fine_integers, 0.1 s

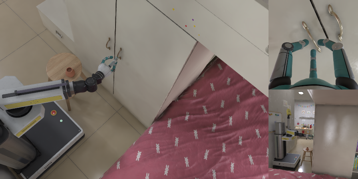R 665 -195 905, 97 19 -18, 5 53 85, 30, tips 0 -23 147, 20 11 146, -20 11 146. Camera 64 -782 2356, 34 22 -91, 69 -72 9
66491,-19540,90488,7538,16768,8907,2977,0,-2315,14660,1981,1140,14645,-1959,1138,14646

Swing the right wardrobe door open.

66867,-19638,90273,7552,16816,8878,3004,0,-2370,14650,2000,1176,14702,-2004,1174,14702
